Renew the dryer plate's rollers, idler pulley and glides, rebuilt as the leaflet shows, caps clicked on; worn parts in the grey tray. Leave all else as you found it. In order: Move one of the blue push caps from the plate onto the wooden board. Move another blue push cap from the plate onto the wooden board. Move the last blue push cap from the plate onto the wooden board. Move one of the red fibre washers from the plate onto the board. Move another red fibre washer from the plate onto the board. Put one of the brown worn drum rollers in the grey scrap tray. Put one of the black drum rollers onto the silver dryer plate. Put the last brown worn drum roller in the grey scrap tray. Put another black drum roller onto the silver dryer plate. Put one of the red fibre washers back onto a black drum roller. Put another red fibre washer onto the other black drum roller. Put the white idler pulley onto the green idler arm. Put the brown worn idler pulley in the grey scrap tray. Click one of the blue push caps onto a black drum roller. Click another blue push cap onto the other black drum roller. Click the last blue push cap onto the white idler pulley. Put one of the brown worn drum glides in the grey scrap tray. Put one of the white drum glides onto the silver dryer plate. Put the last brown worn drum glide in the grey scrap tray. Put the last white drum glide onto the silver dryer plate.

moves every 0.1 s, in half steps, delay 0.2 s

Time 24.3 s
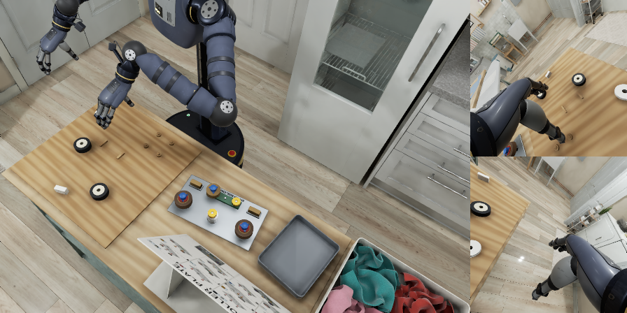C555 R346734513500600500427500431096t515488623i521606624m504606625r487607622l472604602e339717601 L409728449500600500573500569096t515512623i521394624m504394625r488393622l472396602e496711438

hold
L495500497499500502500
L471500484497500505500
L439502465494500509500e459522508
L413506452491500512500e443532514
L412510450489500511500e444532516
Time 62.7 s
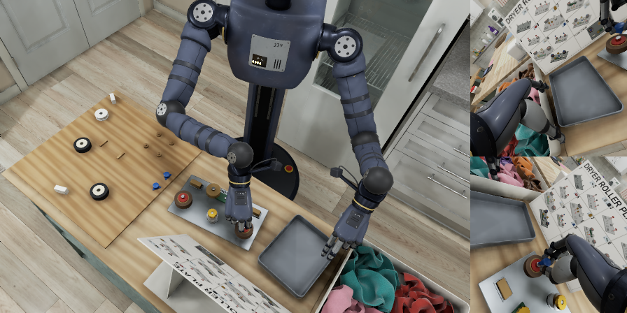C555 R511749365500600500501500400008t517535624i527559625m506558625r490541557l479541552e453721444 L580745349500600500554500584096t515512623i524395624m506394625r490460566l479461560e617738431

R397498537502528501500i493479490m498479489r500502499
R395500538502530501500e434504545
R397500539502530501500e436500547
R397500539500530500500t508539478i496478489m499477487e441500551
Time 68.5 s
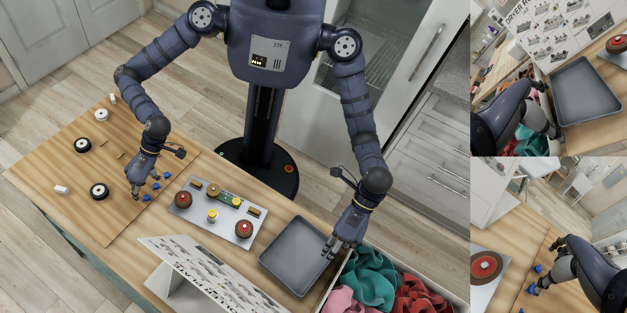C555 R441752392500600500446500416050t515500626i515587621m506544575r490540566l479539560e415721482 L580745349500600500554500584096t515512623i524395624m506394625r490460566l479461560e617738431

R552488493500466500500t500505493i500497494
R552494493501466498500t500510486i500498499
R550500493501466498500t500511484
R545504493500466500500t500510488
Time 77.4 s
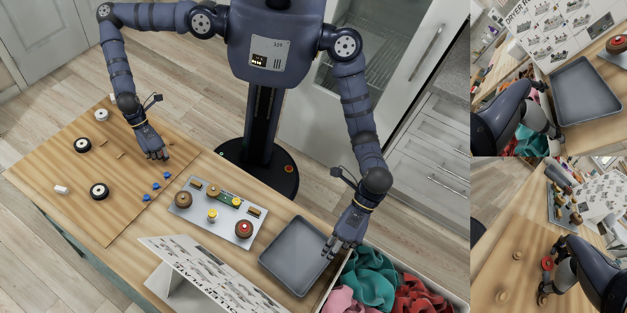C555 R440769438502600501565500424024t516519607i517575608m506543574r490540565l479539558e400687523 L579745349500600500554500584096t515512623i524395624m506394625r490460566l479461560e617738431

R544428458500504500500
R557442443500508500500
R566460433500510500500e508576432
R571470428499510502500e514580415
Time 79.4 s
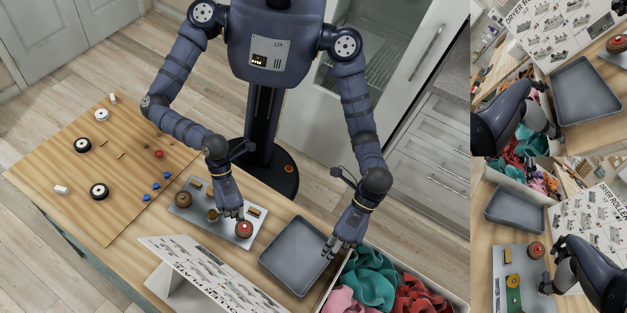C555 R509749369500600501537501407025t516519607i517575608m506543574r490540566l478539560e448721446 L580745349500600500554500584096t515512623i524395624m506394625r490460566l479461560e617738431

R509536488
R499522498
hold
R500502500
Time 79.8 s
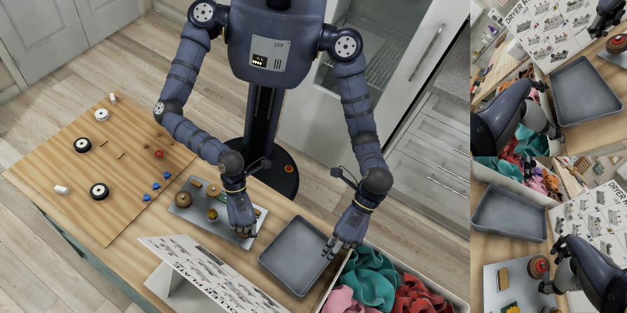C555 R515756363500600501535501406025t516519607i517575608m506543574r490540566l478539560e453722444 L580745349500600500554500584096t515512623i524395624m506394625r490460566l479461560e617738431

hold
hold
hold
R497512503i500499500
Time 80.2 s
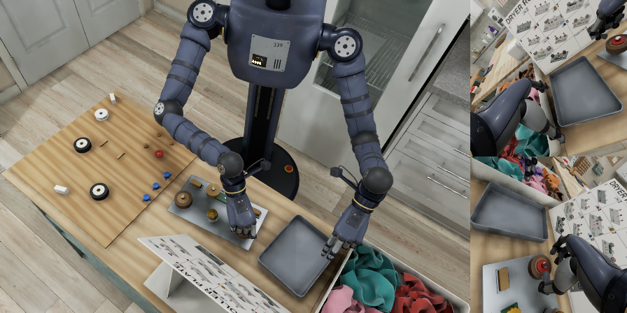C555 R515756363500600500535500406025t516519607i517575608m506543574r490540566l478539560e453722444 L580745349500600500554500584096t515512623i524395624m506394625r490460566l479461560e617738431

R497524503t500502499i500497499m500500499r500500499l501500499
R499526504t500499500i500499500m500500501r500499500l501500500
R499522502t500501500
R498514499m500500501r500500501
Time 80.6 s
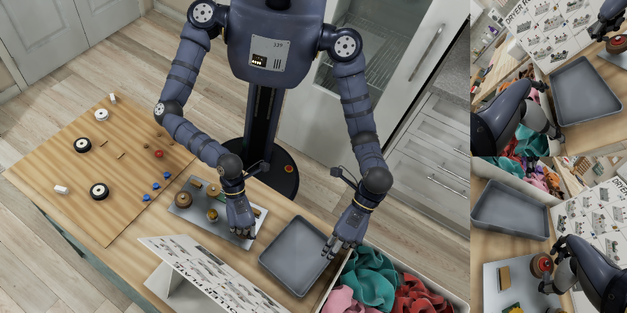C555 R515760363500600500535500406023t516520606i517573607m506543574r490540565l479539559e453724445 L580745349500600500554500584096t515512623i524395624m506394625r490460566l479461560e617738431

R500508500
hold
hold
hold
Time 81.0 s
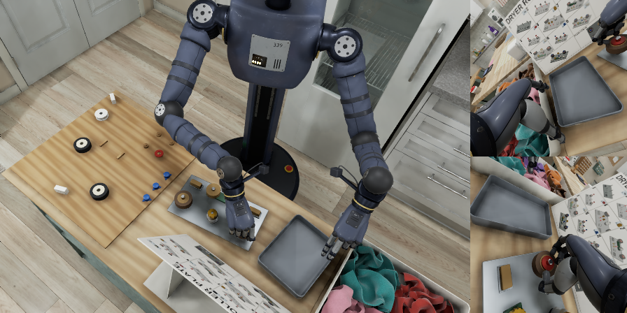C555 R515762363500600500535500406023t516521607i517573608m506543575r490540566l479539560e453725446 L580745349500600500554500584096t515512623i524395624m506394625r490460566l479461560e617738431

Rt501505500i500495500
hold
Ri501495500
Ri501495500
Rt500501500i501495500
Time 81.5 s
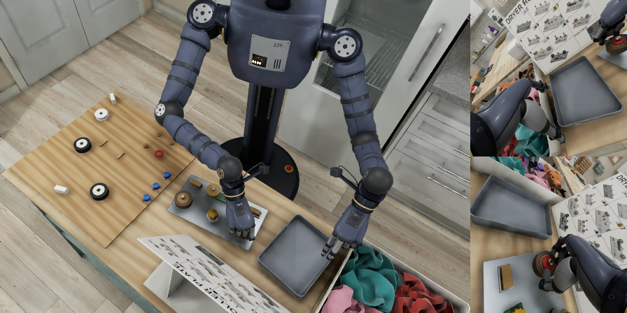C555 R515762363500600500535500406016t517525607i517569608m506543575r490540566l479539560e453724446 L580745349500600500554500584096t515512623i524395624m506394625r490460566l479461560e617738431

Rt500498499i500499499
Rt500500499i500497498m500500497r500500498l500500498
Rt500501499r500500497
R499496502t500503500i501495499m500500497r500500497l500500497
R499490502m500500497r500500497
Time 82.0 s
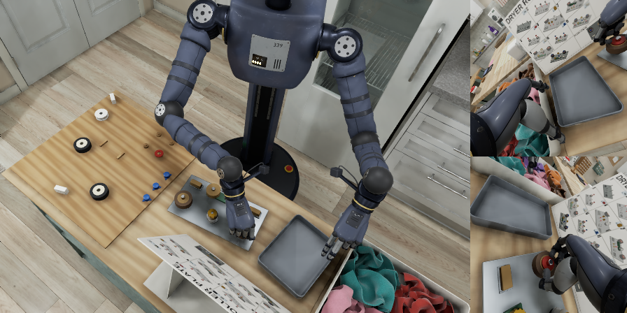C555 R515762363500600500535500406016t517525606i517567607m506543573r490540565l479539559e453724446 L580745349500600500554500584096t515512623i524395624m506394625r490460566l479461560e617738431

R500482500m500500497r500500497l501500498
R500474500t500502499m500500497r500500497l501501498
R499466504i500496498m500500497r500500497l501501498
R497462505t500501499i500497499m500500497r500501498l500501498
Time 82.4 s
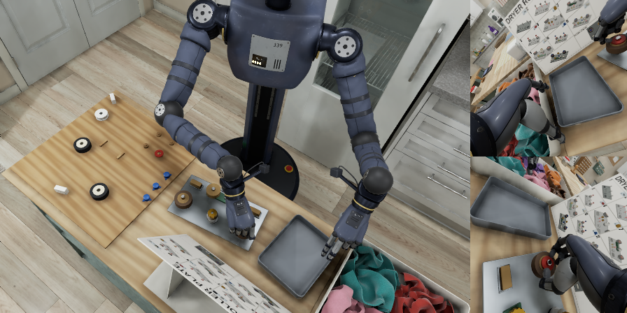C555 R515760363500600500535500406015t517525607i518567608m506544569r490540562l479539556e453723445 L580745349500600500554500584096t515512623i524395624m506394625r490460566l479461560e617738431

R485458517500496500500m500500499
R469458537500490500500r500501500
R455468558500484500500l500500501
R445482574500476500500
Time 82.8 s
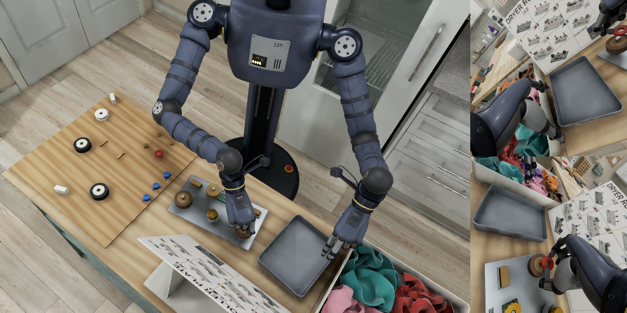C555 R513751366500600500537500407015t518525607i517567608m506544567r490541560l479540554e448721446 L580745349500600500554500584096t515512623i524395624m506394625r490460566l479461560e617738431

R439494583502470501500i501496498
R438500585502470501500e416494567
R438500585502472499500t500503499i501494498m500501499r500501499l500500499
R438500587502472499500t500504498r500501498
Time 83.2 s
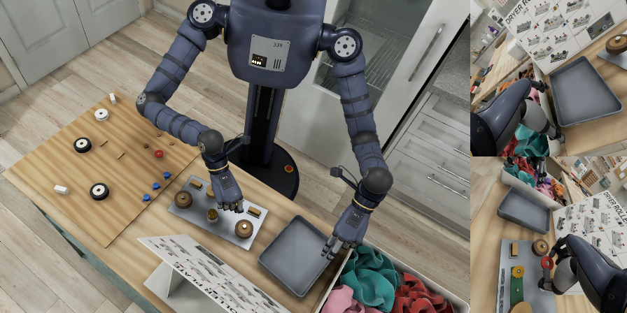C555 R501748382500600499553500415015t518525607i517567608m506544567r490541560l479540555e431721458 L579745349500600500554500584096t515512623i524395624m506394625r490460566l479461560e617738431

R436502586502472501500m500501498l500501498
R436502584502472501500t499504498
R436500584502472499500
R438500585501474498500
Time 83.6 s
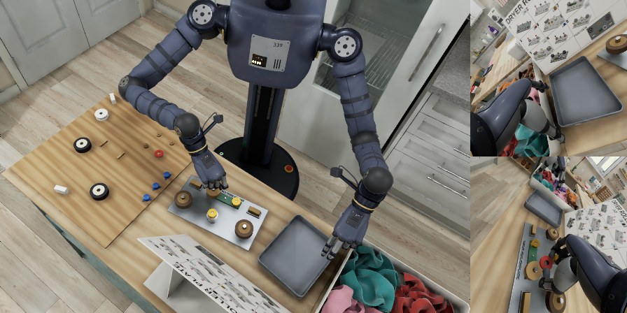C555 R488748400499600499569500428014t518526607i517566608m506545566r490542558l478541553e416718475 L579745349500600500554500584096t515512623i524395624m506394625r490460566l479461560e617738431

R438502585500474500500
R436504584502472501500
R436506584502472499500
R436512584502472499500
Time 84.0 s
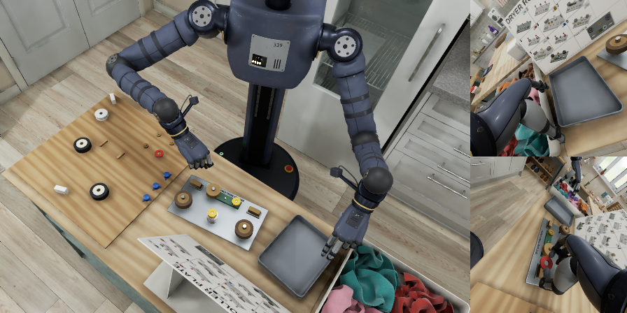C555 R475748418500600499582500442014t517526607i517566608m506545565r490542558l478541553e405710495 L579745349500600500554500584096t515512623i524395624m506394625r490460566l479461560e617738431

R439520583502472501500
R439526581502474501500
R442530580500476500500
R444534576501476498500t500503499
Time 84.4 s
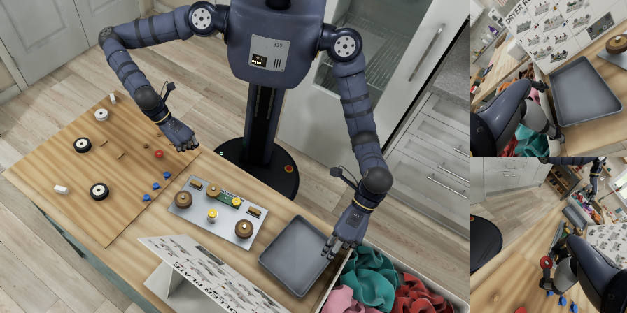C555 R461751436500600500592500460014t517526607i517566608m506545565r490542558l478541553e400697514 L579745349500600500554500584096t515512623i524395624m506394625r490460566l479461560e617738431

R455536560502480499500t500502499i501496498m500499501r500500501l501499501
R471538538502488501500m500499502
R485532517500494500500r500500502l501499502
R494520507m500500502
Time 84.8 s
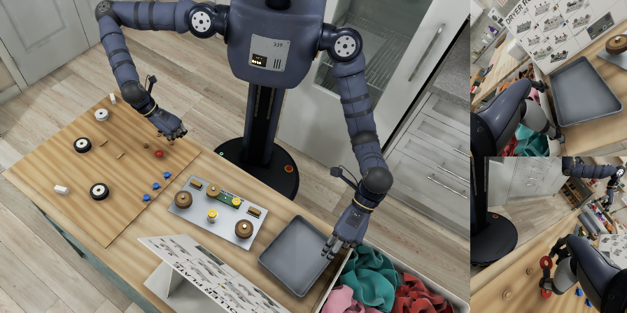C555 R451758450500600500597500475014t517526607i518566608m506544566r490542559l479541553e400685523 L580745349500600500554500584096t515512623i524395624m506394625r490460566l479461560e617738431

hold
R500500500501500502500
hold
R501500498500500500500
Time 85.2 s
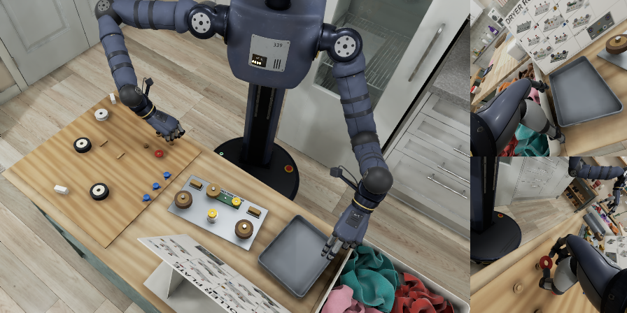C555 R450762452500600500597500476014t517526607i518566608m506544568r490542560l479540555e400686523 L579745349500600500554500584096t515512623i524395624m506394625r490460566l479461560e617738431

hold
hold
hold
R502514499
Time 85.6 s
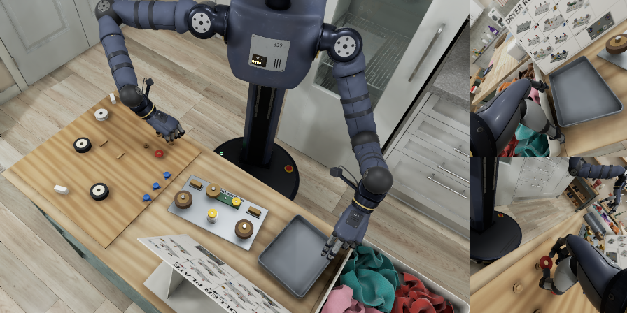C555 R450762451500600500597500476014t517526607i518566608m506544568r490542560l479540555e400686523 L579745349500600500554500584096t515512623i524395624m506394625r490460566l479461560e617738431

R503526497
R501530496
R501526498
R501520498
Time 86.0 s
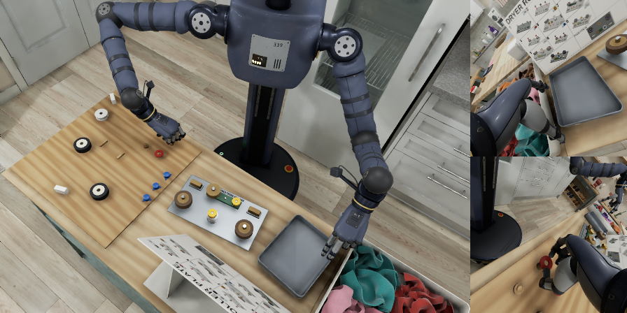C555 R450766451500600500597500476014t517526607i518566608m506544568r490542560l479540555e400689522 L579745349500600500554500584096t515512623i524395624m506394625r490460566l479461560e617738431

R500516500
R500514500
R500512500
R500508500
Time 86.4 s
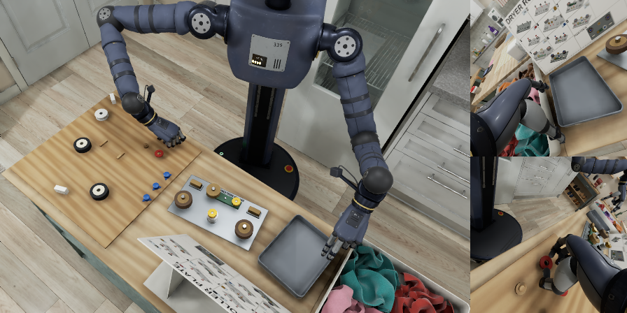C555 R450770451500600500597500476014t517526607i518566608m506544568r490542560l479540555e400692521 L580745349500600500554500584096t515512623i524395624m506394625r490460566l479461560e617738431

hold
hold
Ri500497499
Rt500501500i500499500
Rt500499500i500501500
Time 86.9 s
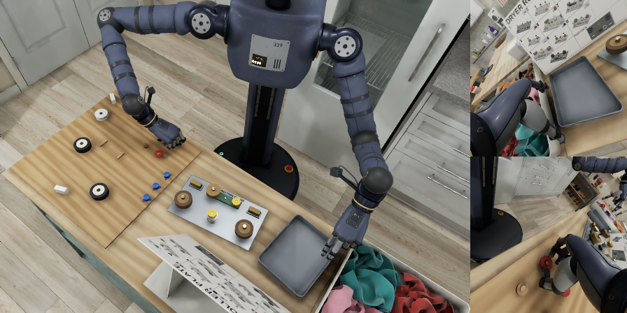C555 R450771451500600500597500476014t517526607i518566608m506544568r490542560l479540555e400692521 L580745349500600500554500584096t515512623i524395624m506394625r490460566l479461560e617738431

Rt500497500i500502500
Rt500496501i500504500
Rt499496500i499506500m500500502r500500502l500500502
Rm500500504r500498503l500499502
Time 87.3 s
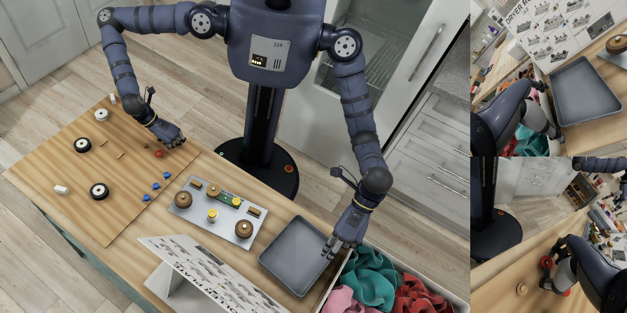C555 R450771451500600500597500476016t517524607i518567608m506544568r490542560l479540555e400692521 L579745349500600500554500584096t515512623i524395624m506394625r490460566l479461560e617738431

Rm500500505r500498503l500498503
R500494500m500500504r500499503l500499503
R500470500l500500502
R500446500r500500502
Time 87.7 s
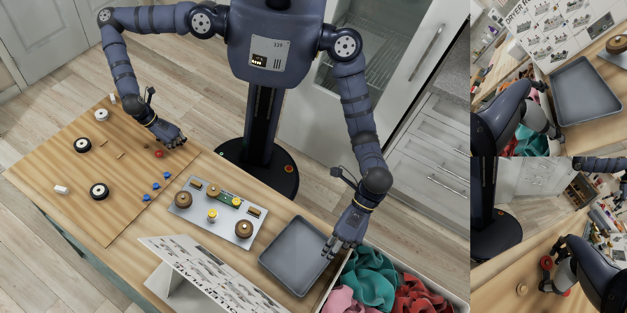C555 R450771451500600500597500476022t516521607i517572608m506544571r490540563l479539557e400692521 L580745349500600500554500584096t515512623i524395624m506394625r490460566l479461560e617738431

R502438501m500500501l500500501
R502444501
R500466500
hold
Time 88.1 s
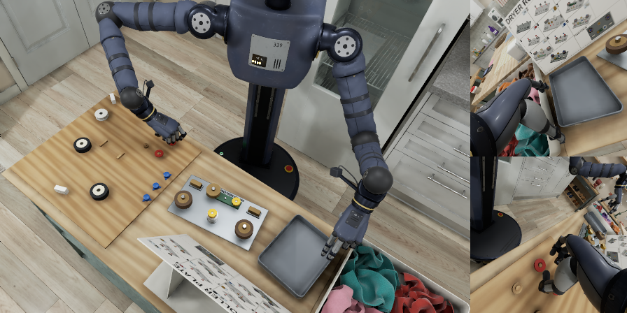C555 R450760451500600500597500476022t516521607i517573608m506544574r490540565l478539559e400686523 L580745349500600500554500584096t515512623i524395624m506394625r490460566l479461560e617738431

hold
hold
hold
Rt501498503i500503505m500500504
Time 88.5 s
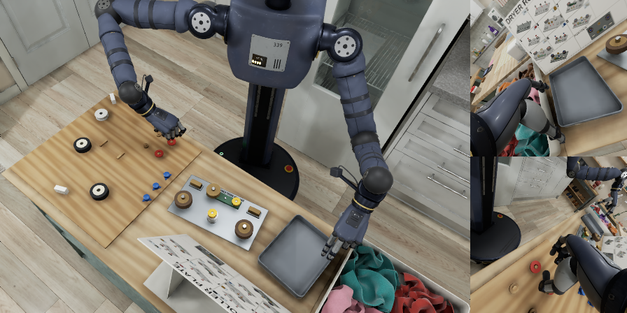C555 R450758451500600500597500476022t516521607i517573608m506544574r490540566l478539560e400685523 L579745349500600500554500584096t515512623i524395624m506394625r490460566l479461560e617738431

Rt501490513i501514514m499503522
Rt500478517i501526516m498525542
Rt499471512i504528509m499549544
Rt499477504i505515503m500558528
Rt498487499i506505500m502537509
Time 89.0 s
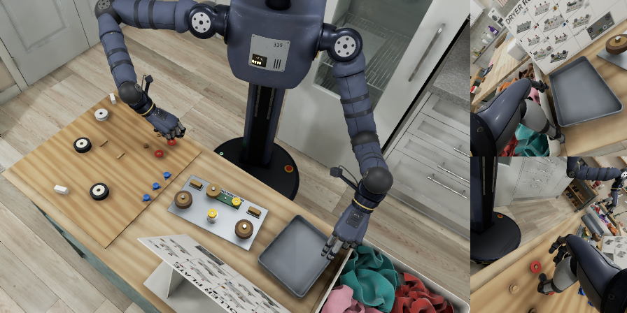C555 R450758451500600500597500476053t517506622i517594624m504554607r490540566l478539560e400685523 L579745349500600500554500584096t515512623i524395624m506394625r490460566l479461560e617738431

Rt499495499i504502500m502520501
Rm501507500
hold
Rt500501500m500500499 Lt500499500i500501500m500501500
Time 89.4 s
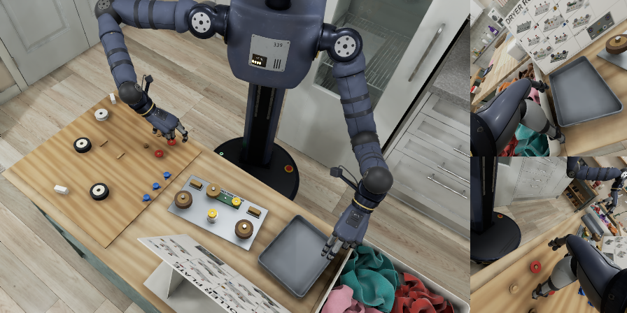C555 R450758451500600500597500476096t515488623i524605625m506604625r490540566l478539560e400685523 L580745349500600500554500584096t515512623i524395624m506394625r490460566l479461560e617738431

R490496491500504500500t500509501i500491501m500491499 L484500504t500491501i500512501m500509500
R474490474500510500500t500513501i500488501m500488500 L461502508500504500500t500488501i500515501m500512500
R464490464500520500500i500487500m500487500 L432504513500506500500t500487501m500512500
R464496464500528500500t500506501i500496500m500494501 L409504517500508500500t500495500m500505500
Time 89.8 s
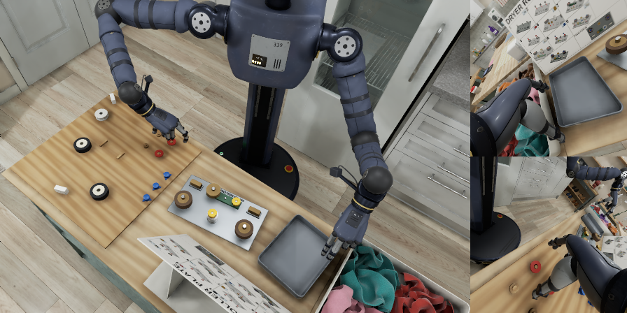C555 R449757449500600500597500474093t515493624i524600626m506601625r490540566l478539560e400685523 L577745350500600500554500584092t515507624i524402625m506399625r490460566l479461560e615739431

R464498464500532500500t500502500m500499500 L395504522500508500500t500496500m500505500
R462498463500536500500t500508500i500498500m500498500l501500499 L392504523500508500500t500493500i500504500m500504500r500500499l500500499
R457500458498538501500t500502500l501500500 L392504523500508500500t500498500i499500500m500502500
R454500455498538501500t500504500m500497500 L393504521500508500500i500499500
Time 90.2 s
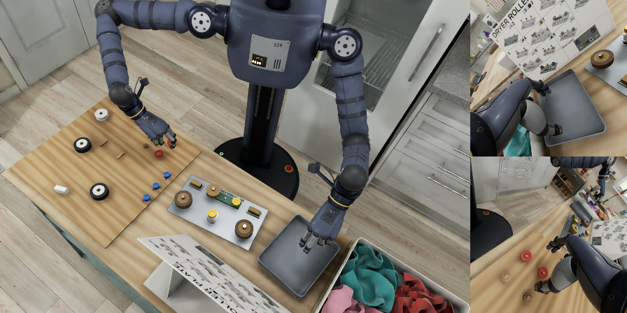C555 R441756441500600501589500455077t515501625i524593626m506593625r490540566l478539560e400686522 L558746354500600500559500581074t515498624i524410625m506408625r490460566l479461560e605740429

R453500452500538500500t500498500m500499500 L393504521500508500500
R451500450500538500500 L393506521499510502500r500500501e449494489
R451500450499538502500 L395510522499510502500l500500501e472482480
R453498450499538502500 L399516521500508500500e487472472
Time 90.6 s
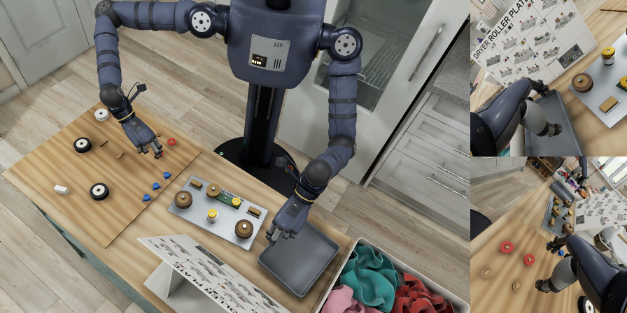C555 R431756432500600501573500432070t515505624i524590625m506590625r491540566l479539559e400688521 L535747358500600501564499577071t515496624i524410625m506409625r490460566l478461559e593740427

R453498452499538502500 L423528517500504500500e493482480
R451500450498536499500 L456540509499502502500e494500498
R451500450498536499500 L482536504499502502500
R451498452499538502500 L496520501
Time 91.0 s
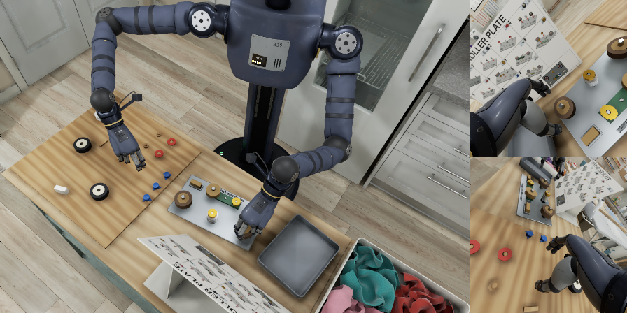C555 R420756421500600501551500414072t515504624i524590625m506590625r491540566l479539559e400693517 L516752362501600500568499574071t515496624i524410625m506409625r490460566l478461560e591737423

R453500452499538502500e501514471
R455500453499538502500e502516468
R456500455499538502500 L502500501
R461500461499538502500
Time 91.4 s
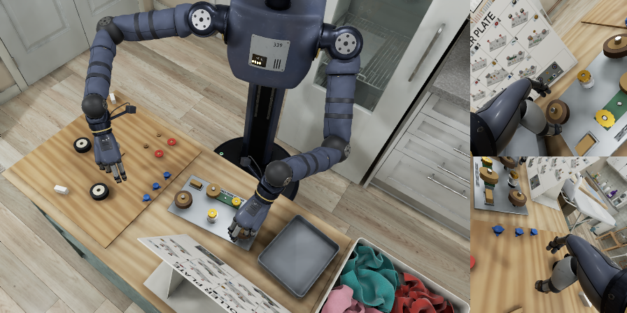C555 R411756412501600500529500404072t515504624i524590625m506590625r491540566l479539559e400697512 L515756363500600500568500573071t515496624i524410625m506409625r490460567l478461560e590738424

R462502463500534500500
R462504463500526500500
R468514467499520502500
R476528475499516502500
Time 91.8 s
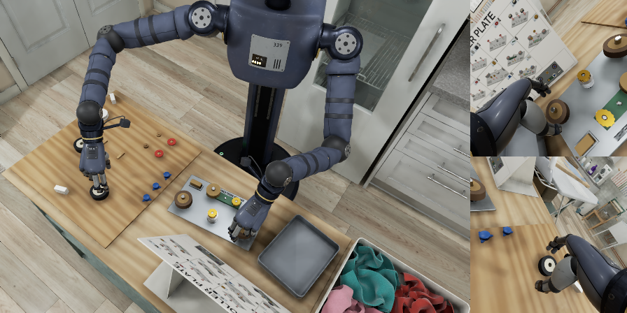C555 R401757402501600500499500400072t515504624i524590625m506590625r491540566l479539559e402702504 L515756363500600500568500573071t515496624i524410625m506409625r490460567l478461560e591738424

R486530484499510502500
R493518494
hold
hold
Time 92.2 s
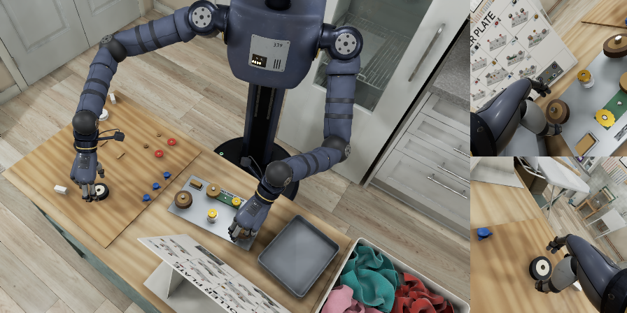C555 R396762397500600500490500401072t515504624i524590625m506590625r491540566l479539559e403706500 L515756362500600500568500573071t515496624i524410625m506409625r490460567l478461560e591738424

hold
hold
R498514501t500505500i500494500m500495500 L499514502t500495500i500505500m500505500
R496528501 L501528502
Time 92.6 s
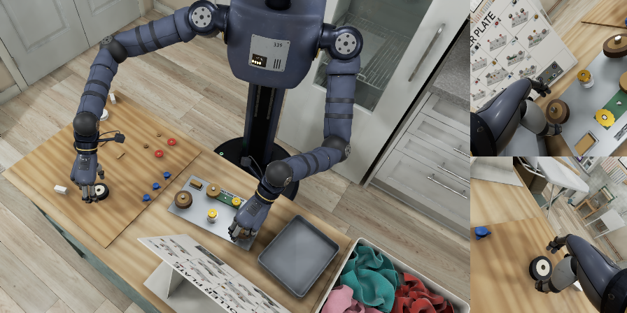C555 R396762397500600500490500401072t515504624i524590625m506590625r491540566l479539559e403706500 L515756363500600500568500573071t515496624i524410625m506409625r490460567l478461560e591738424

R498530501i500494500m500495500 L501530502t500495500i500505500m500505500
R500524500t500504500i500495500m500495500 L500522500t500495500i500505500m500505500
R500516500t500504500i500495500m500495500 L500516500t500495500i500505500m500505500
R502508501t500504500i500495500m500495500 L500508500i500505500m500505500
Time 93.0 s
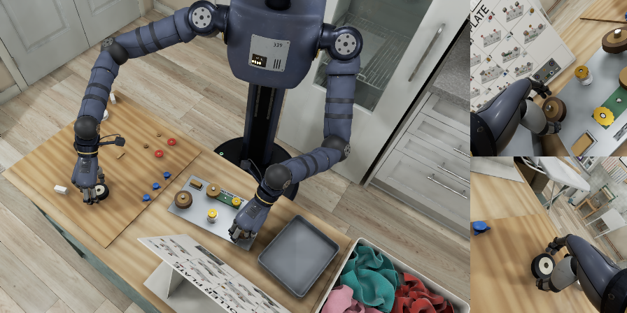C555 R396767397500600500490500401060t515508624i524583625m506584625r491540566l479539559e404708500 L515761363500600500568500573060t515491624i524416625m506415625r490460567l478461560e591740426

R500502500t500504500i500495500m500495500 Lt500501500i500505500m501505500
R500502500t500504500i500495500m500495500 L500502500i500505500m501505500
Rt500499500i500499500m501500500 Li500505500m500505500
Rt500506500i500498500m500498500 L500500500i500505500m500501500
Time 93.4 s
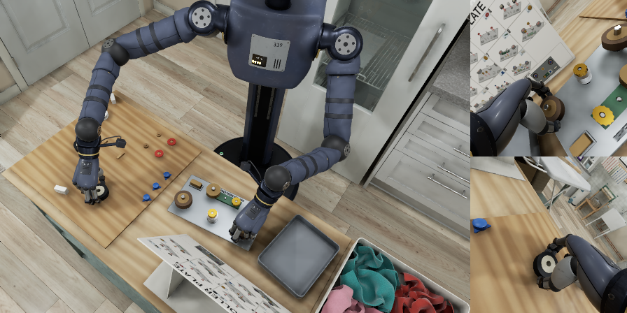C555 R396768397500600500490500401052t515511624i524578625m506579625r491540566l479539559e404708500 L515762363500600500568500573053t515490624i524422625m507421625r490460567l478461560e591740426

R499498502t500514499i499495500m500495499r500500497l500500498 L500496500i500505500m500499500
R501492502t501519498i499492499m499492498l500500497 L502492501t500496500i500501500m500502500
R502476501l501500497 L502480501t500489500i499504499m500506499r500500498l501500498
R507460498t501518497i499489498m500490497r500500497l501501497 L502466501t501482499i499507499m500509498r500500497
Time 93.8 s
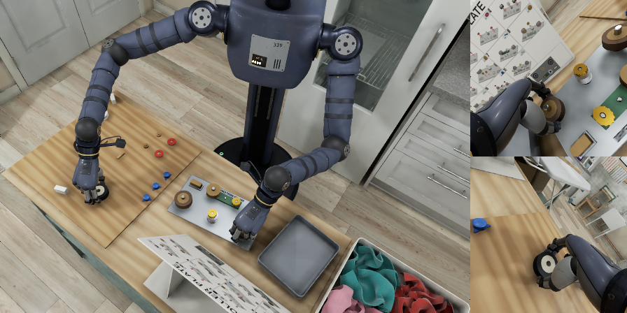C555 R396768397500600500490500401050t515513625i524578626m506579625r491540564l479539558e404708500 L515762363500600500568500573052t515491624i524425626m506422626r490460567l478461560e591740426

R529446491m500490498 L499456502t501482498i499509498m500509497l501500497
R554440485r499500497l500500498 L502452501t501481497i499511498m499510497r500500497l501500497
R577448477r499500497l500500498 L512454493r500500497
R594464473 L527462482r500500497l500500498
